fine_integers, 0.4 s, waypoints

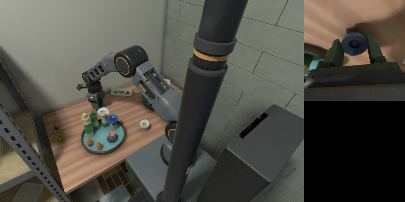R 585 138 46, 1 -1 -100, 71 -71 1, 51. Base. Camera -175 357 704, 59 -48 -65, -61 -79 4
58474,13791,4644,28936,12027,80,5058,0,0,0

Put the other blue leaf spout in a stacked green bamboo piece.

58433,13778,6184,28909,12087,79,4058,2,1,3
